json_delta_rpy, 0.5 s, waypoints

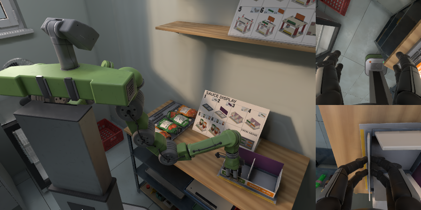R 153 -691 44, -9 -21 -97, 92 -38 0, 0, tips 18 -6 147, 18 10 146, -18 10 146, -18 -6 146. L 611 172 186, 0 0 -100, 0 -100 0, 126, tips 18 74 147, 18 -74 147, -18 -74 147, -18 74 147. Base. Camera -556 -487 931, 81 21 -54, 22 -97 -5

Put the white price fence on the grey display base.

{"right": {"position": {"x": 2.9, "y": 4.0, "z": -1.9}, "rotation": {"roll": 0.5, "pitch": -0.2, "yaw": -0.1}, "grip": 0.19, "thumb": {"thumb_x": 0.0, "thumb_y": -16.2, "thumb_z": -0.8}, "index": {"index_x": 0.0, "index_y": 13.4, "index_z": 0.1}, "middle": {"middle_x": 0.0, "middle_y": 13.4, "middle_z": 0.2}, "ring": {"ring_x": 0.0, "ring_y": -15.0, "ring_z": -0.7}}, "left": {"position": {"x": 0.4, "y": 0.7, "z": -0.4}, "rotation": {"roll": -0.1, "pitch": 0.0, "yaw": 0.0}}, "base": {"forward": -0.2, "left": -0.7, "turn_left": 0.0}}
